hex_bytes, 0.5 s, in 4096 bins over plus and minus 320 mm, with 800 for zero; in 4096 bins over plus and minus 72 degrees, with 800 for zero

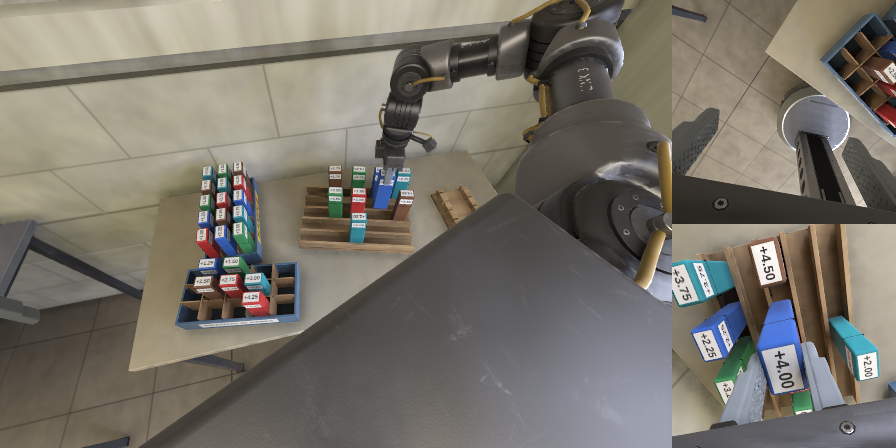R 147 556 523, 0 100 0, -5 0 -100, 32. L -488 380 55, 0 100 0, 82 0 57, 110. Base. Head -35 57. Camera 1617, 0 84 54, 100 0 0

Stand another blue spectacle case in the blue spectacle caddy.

7A184E58B80580982CC43800800800800800800000800800800800800
